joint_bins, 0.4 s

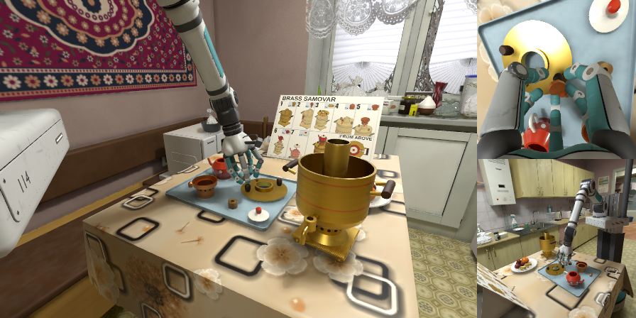R joints -33 54 90 -24 34 -88, 595 282 822, 19 -15 -97, -76 61 -24, 36, tips 0 -33 146, 31 -10 146, 16 16 152, -14 16 151, -31 -10 146. Torso joints 730. Base. Camera 249 -301 1135, 45 82 -35, 87 -49 -3

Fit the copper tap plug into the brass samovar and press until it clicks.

117 115 162 40 110 210 34 128 128 128 128 128 128 128 128 128 128 128 128 128 128 128 128 128 128 128
